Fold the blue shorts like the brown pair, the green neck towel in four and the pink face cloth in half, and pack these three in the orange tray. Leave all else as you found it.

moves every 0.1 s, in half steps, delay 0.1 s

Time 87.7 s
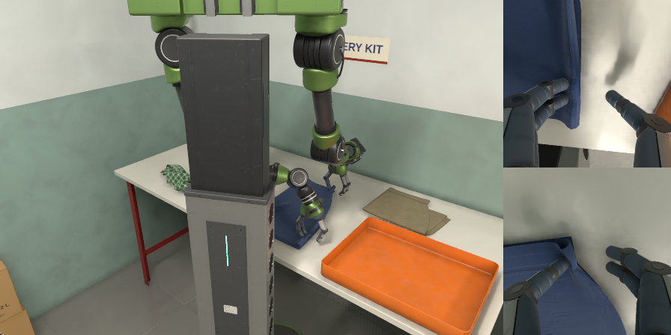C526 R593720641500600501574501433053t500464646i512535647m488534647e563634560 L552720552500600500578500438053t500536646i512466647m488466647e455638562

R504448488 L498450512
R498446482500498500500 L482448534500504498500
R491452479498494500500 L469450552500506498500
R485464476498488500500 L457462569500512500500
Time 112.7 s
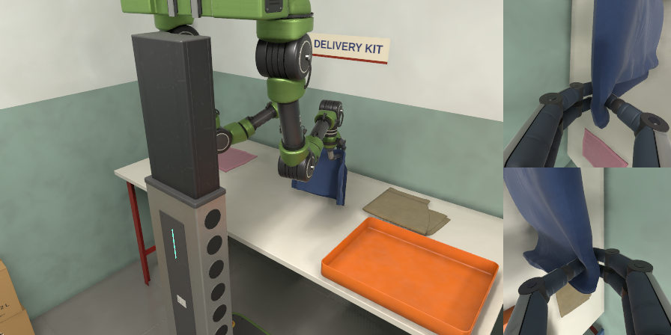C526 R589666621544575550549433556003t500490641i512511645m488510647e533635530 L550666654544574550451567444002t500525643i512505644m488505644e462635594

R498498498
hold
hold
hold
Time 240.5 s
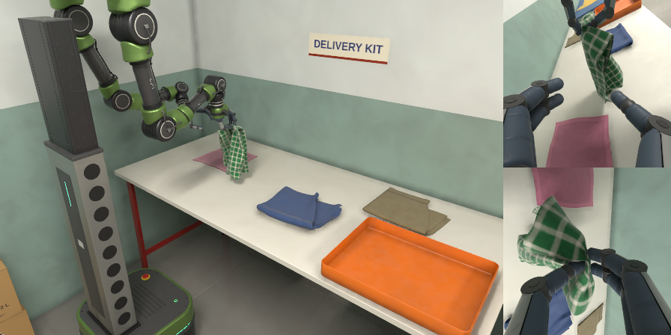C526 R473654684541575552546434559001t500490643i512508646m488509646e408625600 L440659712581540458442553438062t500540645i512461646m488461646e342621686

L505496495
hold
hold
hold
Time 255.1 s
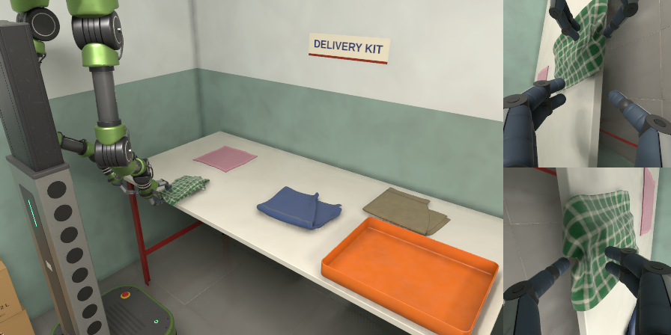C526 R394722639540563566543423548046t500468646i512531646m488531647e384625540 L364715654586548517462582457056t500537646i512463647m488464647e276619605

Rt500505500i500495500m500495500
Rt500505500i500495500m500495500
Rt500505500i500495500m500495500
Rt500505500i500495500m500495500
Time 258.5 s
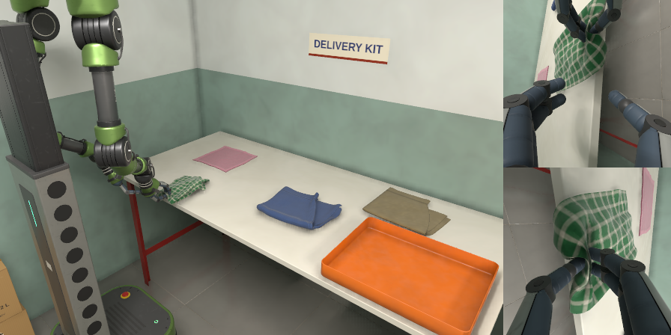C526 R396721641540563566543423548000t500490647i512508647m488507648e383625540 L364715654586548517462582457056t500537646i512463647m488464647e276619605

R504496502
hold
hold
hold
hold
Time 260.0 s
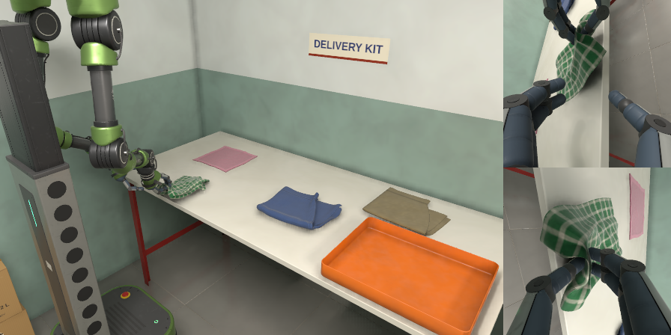C526 R397710642535563569543424548000t500490647i512508647m488507648e382624535 L368712657590544497460579454056t500537646i512464647m488464647e285622608

R516446516499494508500 L525480521483522492500
R520448519499494508500 L525478521483520492500
R523450521499494508500 L527478522485520492500
R523456521499496506500 L524482517487518494500
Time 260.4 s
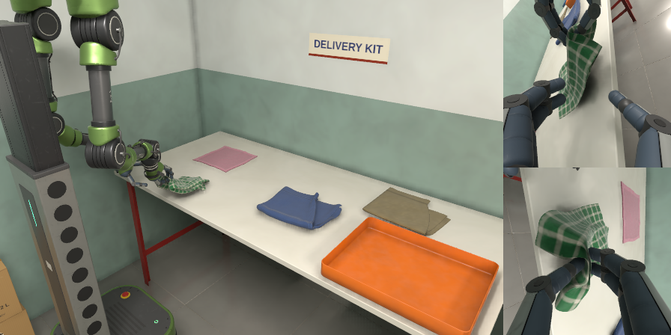C526 R400701645529565570544426550000t500490647i512508647m488507648e380623534 L372708660590539482458577452056t500537646i512464647m488464647e292625616

R522462519499498506500 L522486515489514495500
R516472516499498504500 L517488512491510495500
R511478511 L513490510492508497500
R505488505
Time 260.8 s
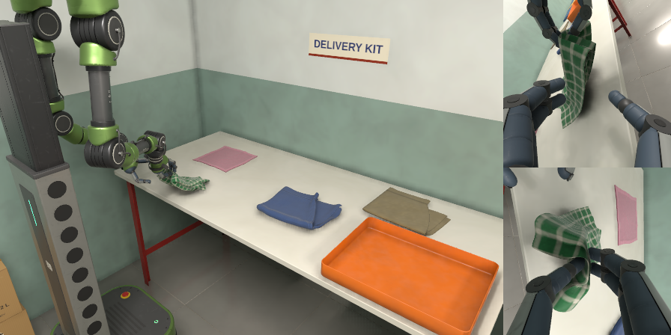C526 R403695648526566570546428551000t500490647i512508647m488507648e378624536 L376706663590534472456575450056t500537646i512464647m488464647e297626624

hold
L500498498
hold
hold
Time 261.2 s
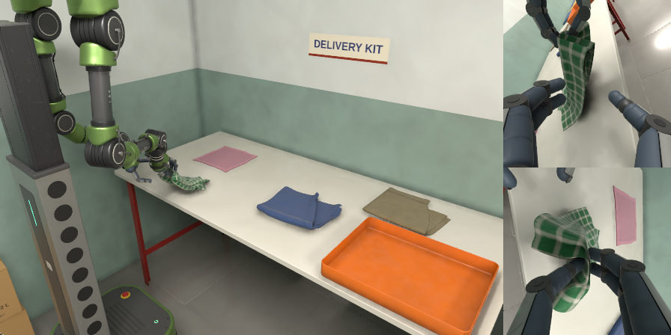C526 R404694649526566570546428551000t500490647i512508647m488507648e378624537 L377705663589534470455574450056t500537646i512464647m488464647e298626626

L497500494498498498500t500504500i500496500m500495500
R500498500 L495500489497494496500t500506500i500495500m500494500
L494500483495488491500
L495500479493484489500
L493500475490478487500
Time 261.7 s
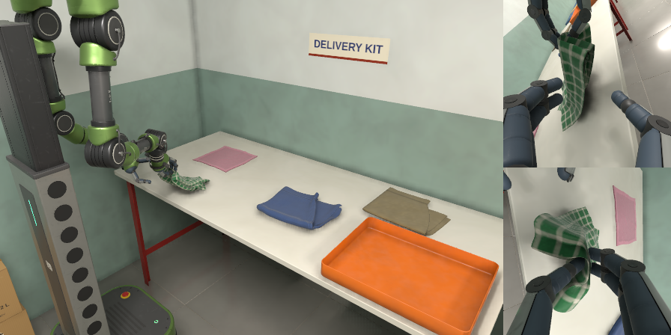C526 R404694649526566570546428551000t500490647i512508647m488507648e378624537 L376705662591531472458574447065t500542646i512460647m488460647e298626625

L494502471488476486500
L494502469486474484500i500499500
L498500471486474484500
L500500472486474484500
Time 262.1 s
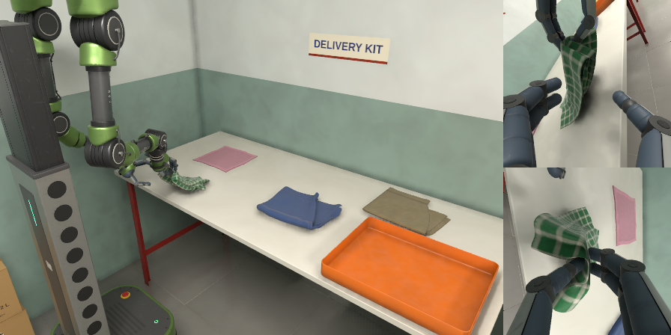C526 R404694649526566570546428551000t500490647i512508647m488507648e378624537 L376705658596522483472573438067t500543646i512459647m488459647e295625620

L501500474486474484500
L503502474486472482500
L505502476486472482500
L505500478486472482500
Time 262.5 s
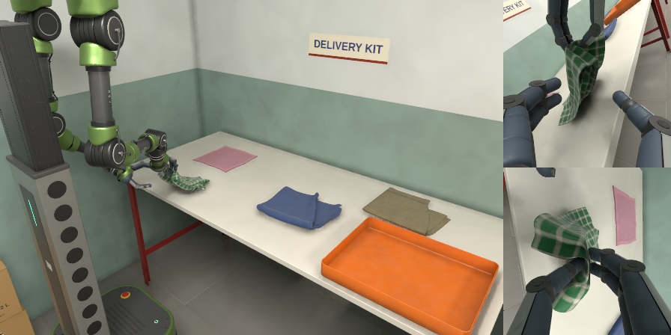C526 R404694649526566570546428551000t500490647i512508647m488507648e378624537 L376705654599512497489569429067t500543646i512458647m488459647e292625616

L507500479486474484500
L507500479484474484500
L510500481486474484500
L510500481486474484500
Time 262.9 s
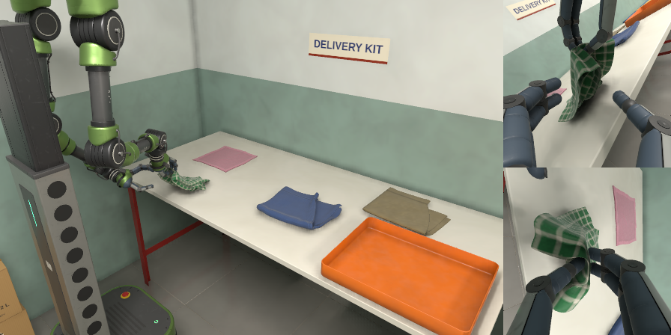C526 R404694649526566570546428551000t500490647i512508647m488507648e378624537 L377705651599502512508563423067t500543646i512458647m488459647e290624615

L510500481486474484500
L512500481486474482500
L512500483486474482500
L518498486488476484500
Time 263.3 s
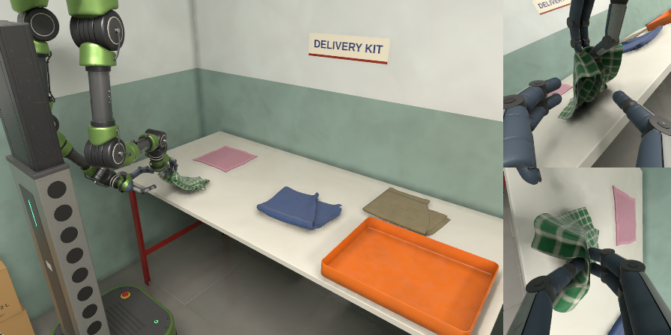C526 R404694649526566570546428551000t500490647i512508647m488507648e378624537 L379705648596494527526555421067t500543646i512458647m488459647e287625619

L522500489489480491500
L531496498493488495500
L537496507
L542492516
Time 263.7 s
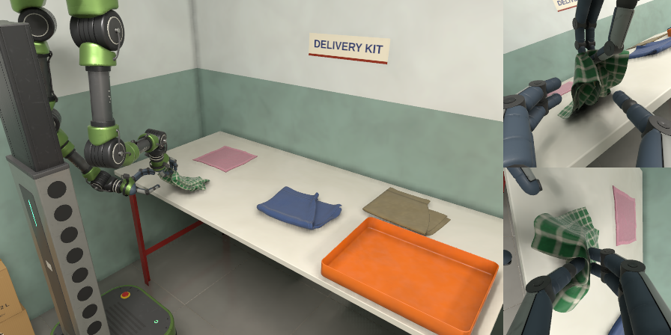C526 R404694649526566570546428551000t500490647i512508647m488507648e378624537 L383705646592490539539548421067t500543646i512458647m488459647e288625626

L544492518
L538492517
L534492514
L527494511
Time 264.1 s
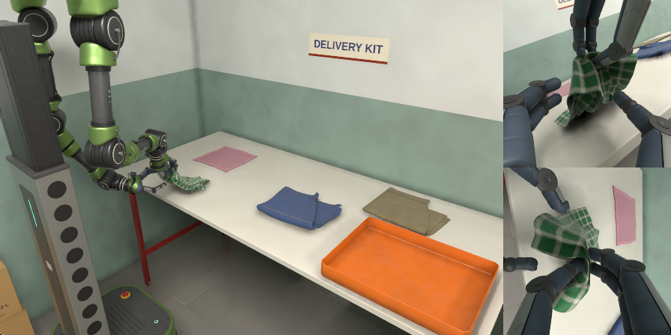C526 R404694649526566570546428551000t500490647i512508647m488507648e378624537 L390704649591490540539547421067t500543646i512458647m488459647e293626628

L519496508
hold
hold
hold
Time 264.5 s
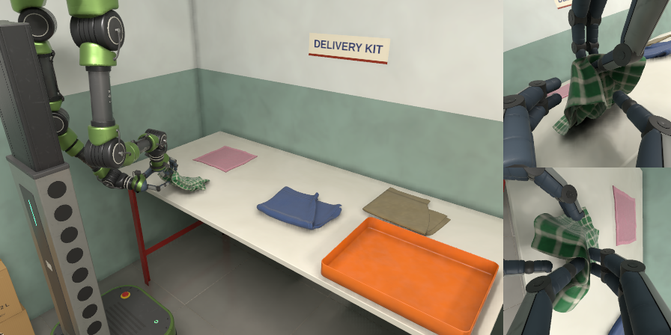C526 R404694649526566570546428551000t500490647i512508647m488507648e378624537 L394703651591490540539547421067t500543646i512458647m488459647e295626628

hold
Lt500495500i500505500m500505500
hold
Lt500495500i500505500m500505500
Lt500495500i500505500m500505500
Lt500495500i500505500m500505500
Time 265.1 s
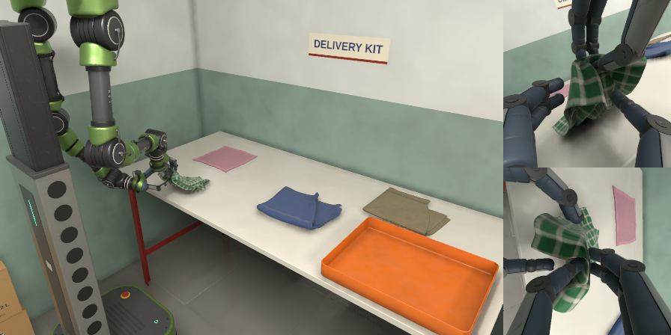C526 R404694649526566570546428551000t500490647i512508647m488507648e378624537 L394703651591490540539547421059t500539646i512462647m488463647e295626628

Lt500495500i500505500m500505500
Lt500495500i500505500m500506500
Lt500495500i500506500m500506500
Lt500495500i500506500m500506500
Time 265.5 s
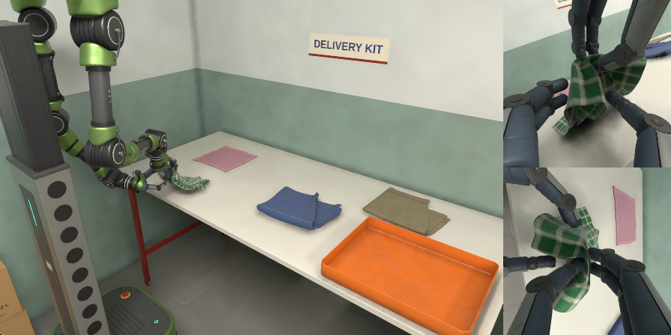C526 R404694649526566570546428551000t500490647i512508647m488507648e378624537 L394703651591490540539547421048t500533646i512468647m488468647e295626628

Lt500495500i500506500m500506500
Lt500495500i500506500m500506500
Lt500494500i500506500m500506500
Lt500494500i500506500m500506500
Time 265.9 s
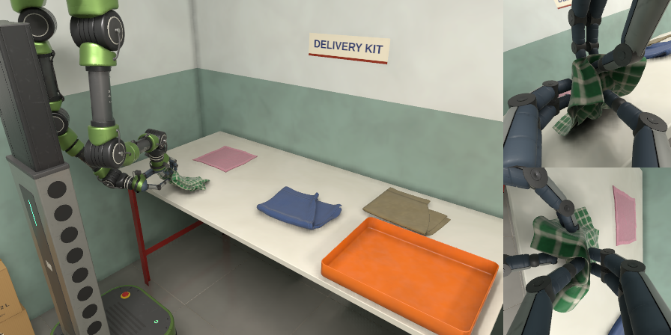C526 R404694649526566570546428551000t500490647i512508647m488507648e378624537 L394703651591490540539547421035t500527646i512475647m488475647e295626628

Lt500494500i500506500m500506500
Lt500494500i500506500m500506500
Lt500494500i500506500m500506500
Lt500494500i500506500m500506500
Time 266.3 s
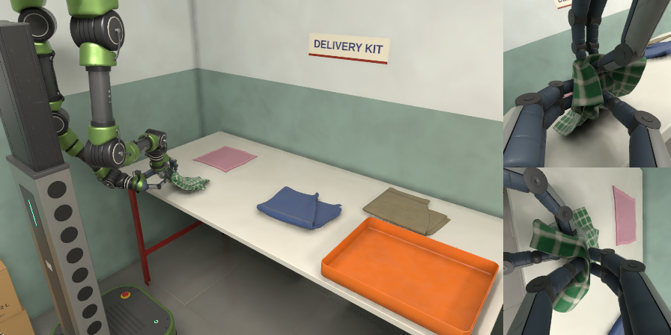C526 R404694649526566570546428551000t500490647i512508647m488507648e378624537 L394703651591490540539547421021t500520646i512481647m488482647e295626628

Lt500494500i500506500m500506500
Lt500494499i500507499m500506499
Lt500494499i500507499m500506499
Lt500494500i500507499m500506500
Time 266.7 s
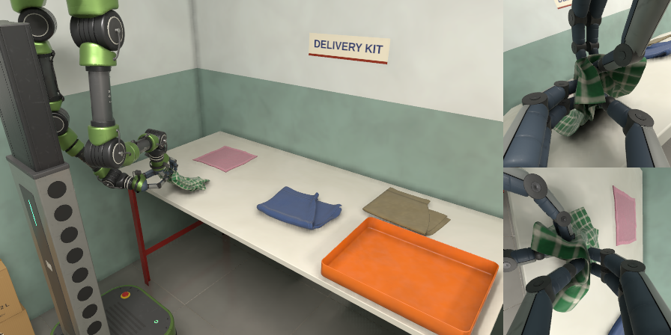C526 R404694649526566570546428551000t500490647i512508647m488507648e378624537 L394703651591490540539547421008t500513646i512487648m488489647e295626628

Li500507499m500505500
Lt500495500i500508499m500506500
Lt500498499i500508499m500507499
Lt500496498i500505498m500504498
Lt500485493i500513494m500511494
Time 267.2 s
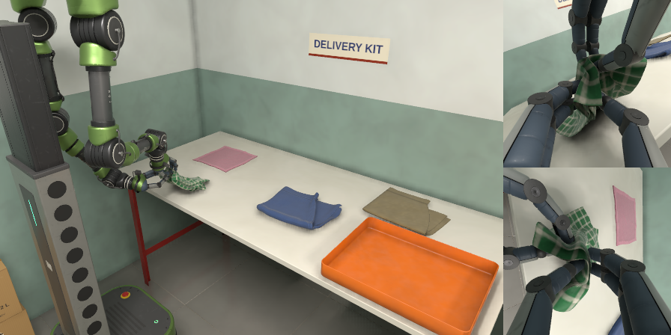C526 R404694649526566570546428551000t500490647i512508647m488507648e378624537 L394703651591490540539547421003t500512647i512490649m488493648e295626628

Lt500475487i500520490m500518490
Lt500469482i500525486m500524487
R498500498500500502500
hold
Li500525487
R498498500
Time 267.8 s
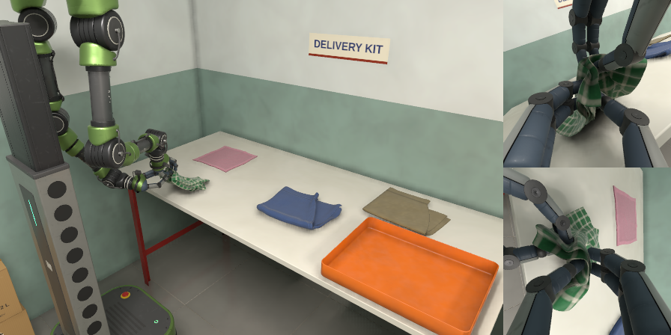C526 R404694649525567570546428552000t500490646i512508647m488508648e378624537 L394703651591490540539547421001t500510646i512491648m488493647e295626628

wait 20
L500498500502502500500
R500500498500498500500 L500496502504506502500
R500500498502498500500 L499494504507512507500
L497492506511516509500
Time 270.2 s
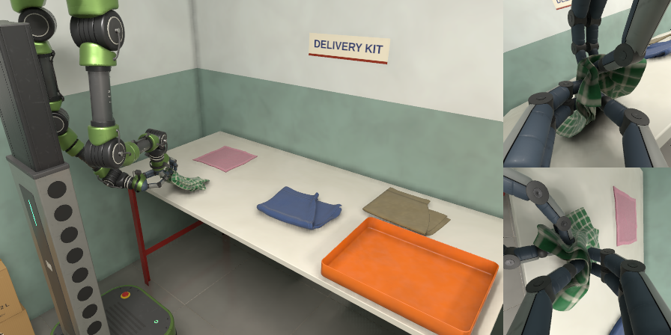C526 R404694649525567570546428552000t500490646i512508647m488508648e378624537 L394703651592490538537548421001t500510646i512491648m488493647e295626628

R498500498504498501500 L499490508513522512500
R498498500504496501500 L497488510514526514500
R500500500504496501500 L499488510516528516500
R500498500504496501500 L498488512518528516500
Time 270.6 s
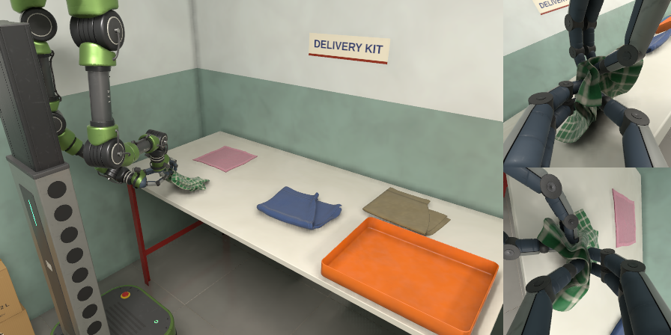C526 R404694649523565572545427551000t500490646i512508647m488508648e378624537 L394701652597495525524556421001t500510646i512491648m488493647e292626625

R500500498504496501500 L499488510518528516500
R498500498504496501500 L499488510516530516500
R498500498504496501500 L499488510516530516500
R498500498504496501500 L498488512516530516500
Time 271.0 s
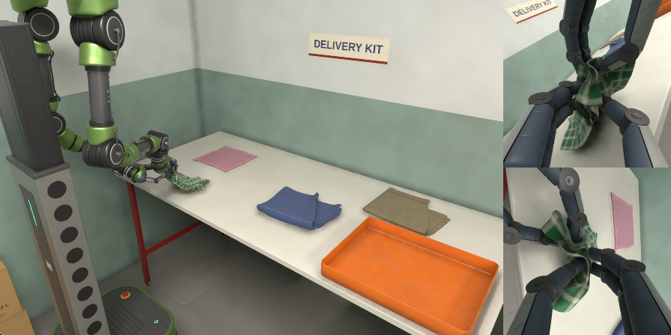C526 R404694649522564574545426550000t500490646i512508648m488508648e377624536 L394700654600502508504565424001t500510646i512492648m488493647e292625623

R498500498504496501500 L498488512518528516500
R498500498504496501500 L501486510518528516500
R498500498504496501500 L501486510518528516500
R498500498504496501500 L503486510516530514500
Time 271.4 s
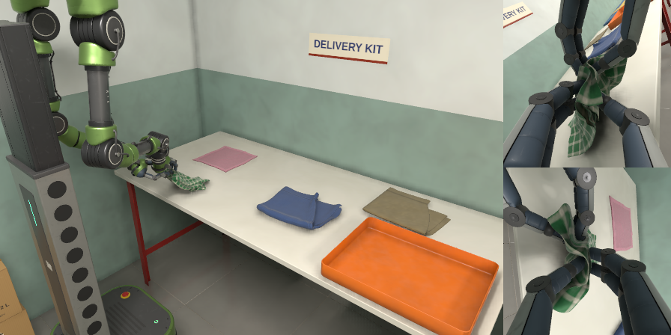C526 R404694649520562576544425549000t500491646i512509648m488507648e376624535 L394698655599512492485572432001t500510646i512492648m488493647e293626623

R498500498504496501500 L502486512516530514500
R500500498504496501500 L503484510516530514500
R500500498504496501500 L501486508516526514500
R500500498504496501500 L503488506513522512500
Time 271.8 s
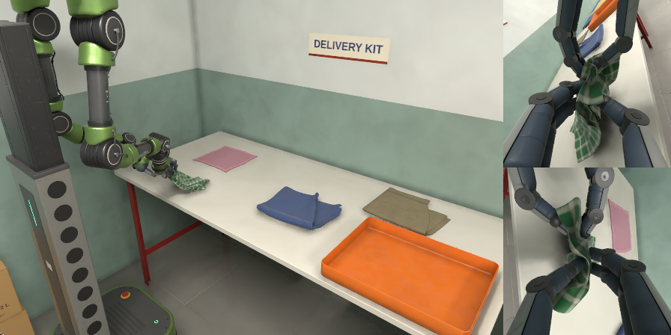C526 R404694649518560578543424549000t500491646i512508648m488507648e376623535 L394696657595523477468576443001t500510646i512492647m488493647e296626625

L501492504511518509500
R498498498502498500500 L500492502507514507500
hold
R498498500 L500496500
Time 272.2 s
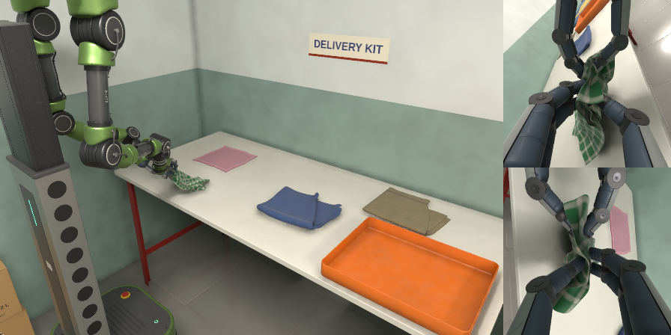C526 R404694649516559579542423548000t500491646i512508648m488507648e375623535 L394695658590530469458577451000t500510646i512492647m488493647e298626627

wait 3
Rt500530482i500477488
Rt500517490i500488493m500488493
Rt500492498i500511498m500511498
Rt500476499i500521499m500522499
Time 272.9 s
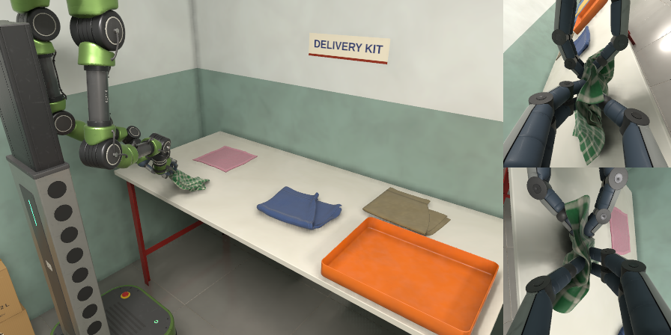C526 R404694649516559579542423548000t500491646i512509647m488508648e375623535 L394695658590530468458577452000t500510646i512492647m488493647e298626628

Rt500471500i500529500m500524500
Rt500476500m500523500
Rt500489500i500512500m500513500
Rt500497500i500504500
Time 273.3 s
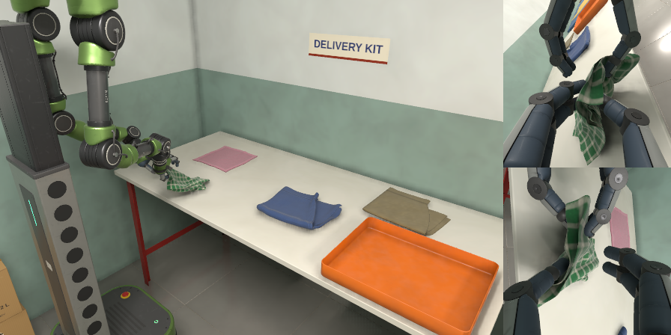C526 R404694649516559579542423548050t500465645i512533647m488531647e375623535 L394695658590530468458577452000t500510646i512492647m488493647e298626628

hold
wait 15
R502500496t500508500i500492500m500492500
R505500495502498500500t500512500i500488500m500488500 L500500500
R509500493t500502500i500499500m500499500 L502502500
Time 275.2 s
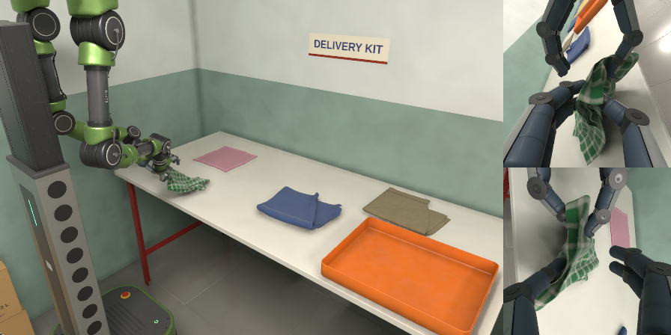C526 R404694649516559579542423548056t500463645i512536647m488536647e375623535 L394695658590530468458577452000t500510646i512492647m488493647e298626628

R513500492504498501500t500508499i500494499m500494499 L502502502
R517502490504498501500t500503500i500496500m500496500 L502502502
R522502489504498501500t500507499i500494499m500494499 L501502504
R524502489504496501500t500516495i500487497m500486497 L503504504
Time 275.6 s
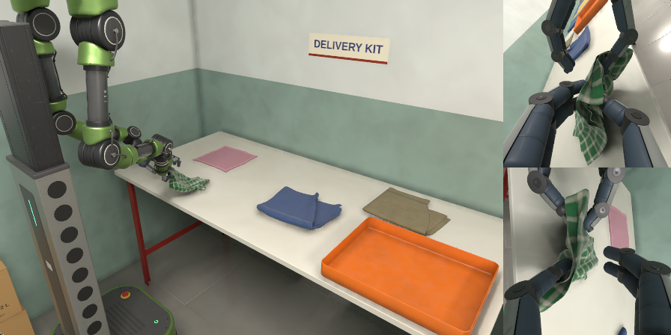C526 R406694648515557580542423547039t500472645i512528646m488528646e374623535 L394695659590530468458577452000t500510646i512492647m488493647e299626628

R524502489t500503500i500498500m500497500 L503504504
R524502489504496501500t500509498i500493499m500492499 L503502504
R524502487t500492503i500505502m500506502 L503502504
R522502489504496501500m500505501 L504502502
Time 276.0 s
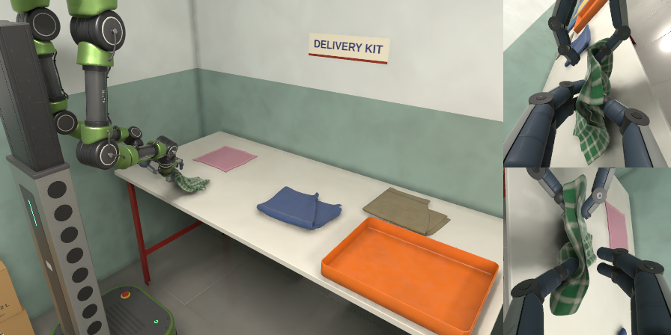C526 R410695646513556582542422547023t500480643i512521645m488520646e372623536 L395696659590530468458577452000t500510646i512492647m488493647e300626630

R519502490 L504502502
R515502492
R511500493 L502500502
hold
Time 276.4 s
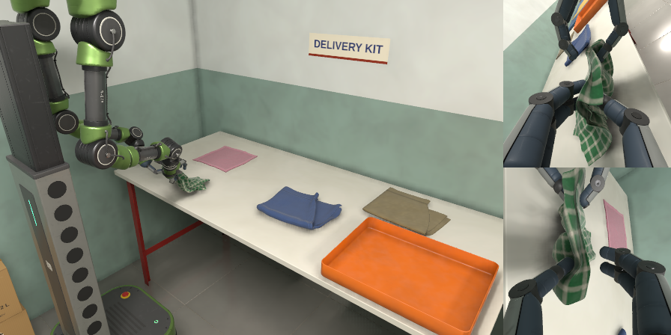C526 R414695645511555583541421546034t500474646i512525647m488524646e371623538 L396696660590530468458577452000t500510646i512492647m488493647e301626631

hold
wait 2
R502504496498500504500t500505500i500495500m500495500
R507508495495500505500
R511512493491500509500t500505500i500495500m500495500
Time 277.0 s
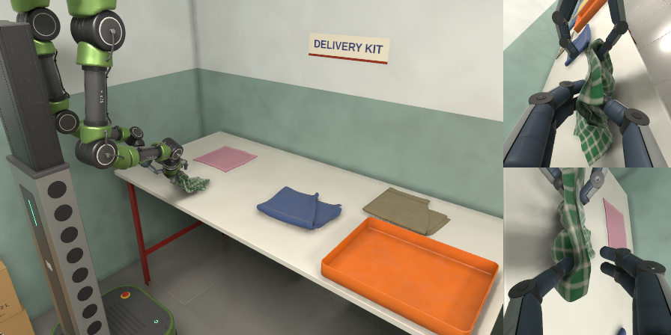C526 R415695644511555583541422546033t500475646i512524647m488524647e370624538 L396697661590530468458577452000t500510646i512492647m488493647e301626631

R511514493491500509500t500505500i500495500m500495500
R511514493489500509500t500505500i500495500m500495500
R511512493491500509500t500505500i500495500m500495500
R507508495t500505500i500495500m500495500
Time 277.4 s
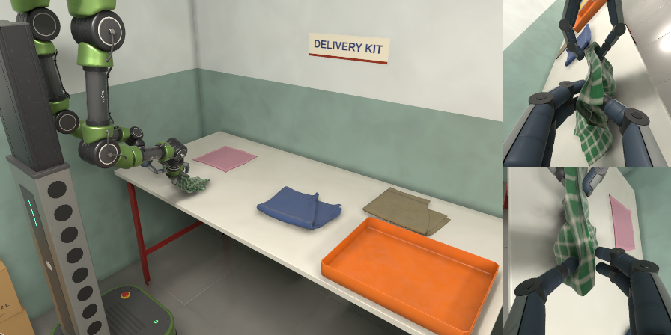C526 R417698643508560580545426550020t500481646i512518647m488518647e372624541 L396697661590530468458577452000t500510646i512492647m488493647e301626631

R502504496t500505500i500495500m500495500
Rt500505500i500494500m500495500
R500498498498500500500t500506500i500494500m500495500
Rt500507499i500493499m500494499
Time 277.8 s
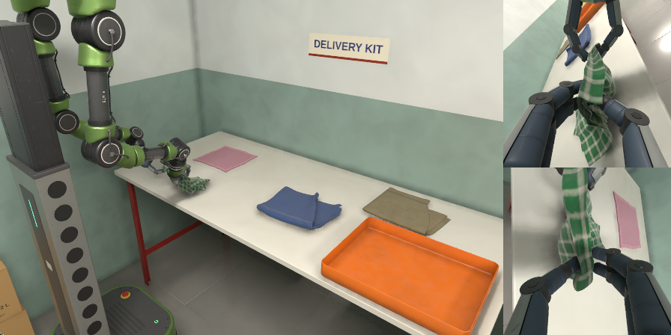C526 R418699643507562578547429552011t500485646i512514647m488513647e373625543 L396697661590530468458577452000t500510646i512492647m488493647e301626631

Rt500502499i500492499m500494500
Ri500496498m500494499
Rm500494499
Rm500493499
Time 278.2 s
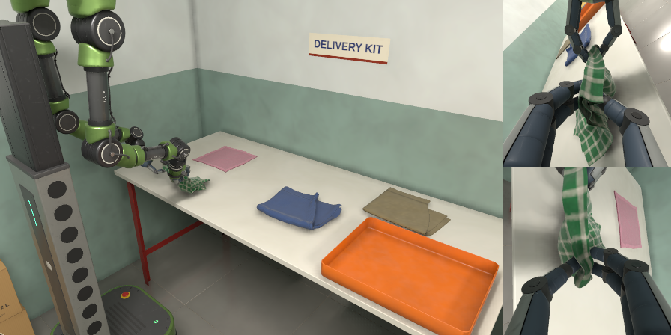C526 R418699643507563578547429553008t500485647i512512648m488509647e373625543 L396697660590530468458577452000t500510646i512492647m488493647e301626631

hold
Ri500498499m500494499
Rt500509497i500493498m500495498
Rt500519491i500485494m500489494
Rt500528485i500478490m500482489
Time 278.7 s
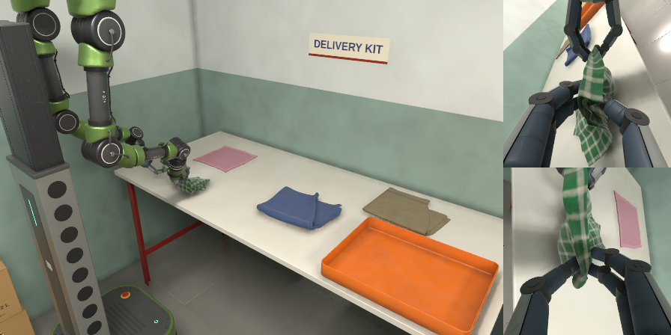C526 R418699643507563578547429553006t500485647i512512647m488503647e373625543 L396697660590530468458577452000t500510646i512492647m488493647e301626631

Rt500528484i500478489m500481489
hold
hold
R502494502 L501496504
R507490507 L507490509500502502500
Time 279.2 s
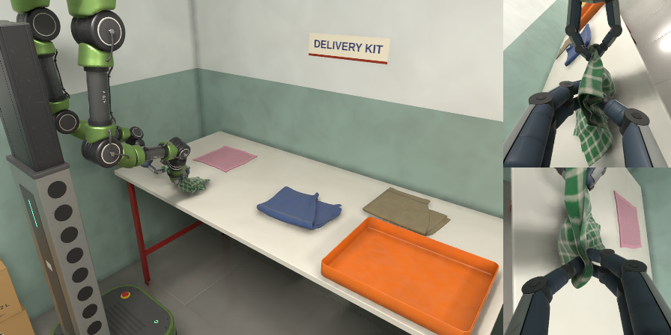C526 R418699643507563578547429553000t500489645i512506645m488504646e373625543 L396697660590530468458577452000t500510646i512492647m488493647e301626631

R514482514 L514484518
R520476519 L519478523498500504500
R525468525 L524472529496500503500
R530464530 L530468534496500503500
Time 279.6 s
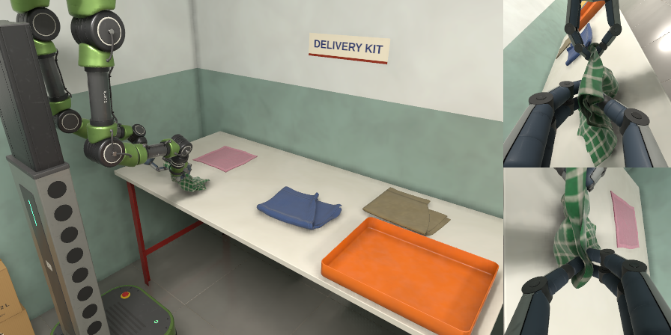C526 R421696645507562578547429553000t500489645i512506645m488504646e374625545 L399694663590531468456576451000t500510646i512492647m488493647e303626633

R532460532 L531464538496500503500
R534460535500500502500 L533464539496500503500
R532458534 L533462539496500503500
R532458534 L533462539496500503500
